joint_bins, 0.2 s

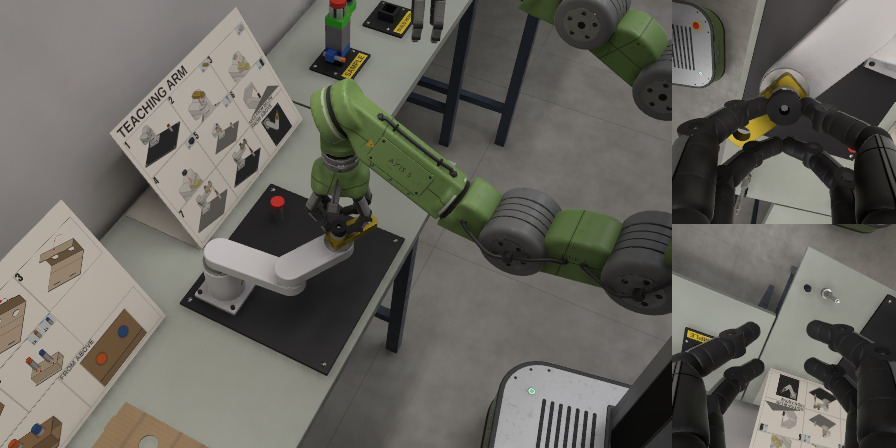R joints 17 26 75 14 116 153 -6, 588 -348 313, 1 1 -100, -25 97 1, 38, tips 18 -27 146, 18 27 147, -18 26 146, -18 -26 147. L joints -13 36 26 51 62 -150 -97, 628 71 208, 0 0 -100, 99 13 0, 21, tips 19 18 147, 18 -19 147, -18 -7 142, -18 6 142. Torso joints 827. Base. Camera 417 774 1155, 18 -58 -80, -95 -30 0

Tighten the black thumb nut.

128 128 128 128 128 128 128 76 128 128 128 128 128 128 128 128 128 128 128 128 128 129 126 130 129 127 129 13 128 125 126 128 132 126 128 132 126 128 124 126 128 128 128 128
